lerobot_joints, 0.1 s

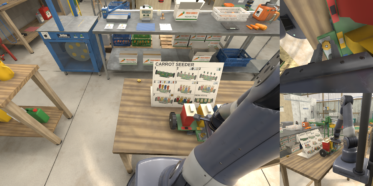R joints 38 20 125 4 33 53, 282 -164 86, 6 0 -100, 100 -7 6, 25. Torso joints 534. Base. Camera 18 156 716, 65 2 -76, 4 -100 0
{"j1.pos": 38.2, "j2.pos": 20.2, "j3.pos": 124.6, "j4.pos": 4.0, "j5.pos": 32.9, "j6.pos": 52.7, "grip.pos": 22, "t1.pos": 533.7, "forward.pos": 0.0, "left.pos": 0.0, "turn_left.pos": 0.0}

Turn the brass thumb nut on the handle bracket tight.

{"j1.pos": 38.5, "j2.pos": 19.8, "j3.pos": 125.0, "j4.pos": 4.9, "j5.pos": 32.0, "j6.pos": 41.1, "grip.pos": 36, "t1.pos": 533.8, "forward.pos": 0.0, "left.pos": -0.1, "turn_left.pos": 0.0}
